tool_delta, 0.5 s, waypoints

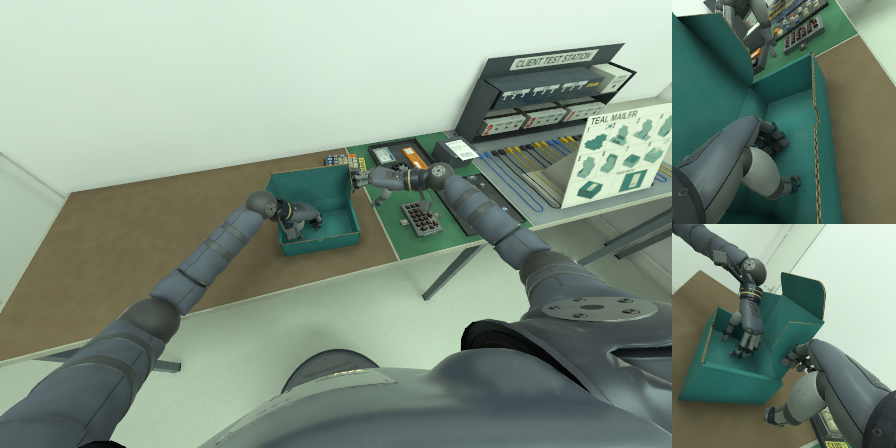R 83 520 483, -50 85 13, -83 -52 21, 70, tips 15 3 125, 19 87 126, 4 91 125, -13 91 121, -27 92 108. L -90 607 413, 0 100 0, -77 0 -63, 44, tips 15 -15 124, 21 -74 125, 4 -75 125, -13 -76 122, -27 -78 109. Base. Head -15 54. Camera 1427, 0 81 59, 100 0 0

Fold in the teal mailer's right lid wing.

R508509506499498504504t500500500i503507500m500500500r500500500l500501500 L500505515500500500476t501482497i500508499m500504499r500500500l500500500 B500500501
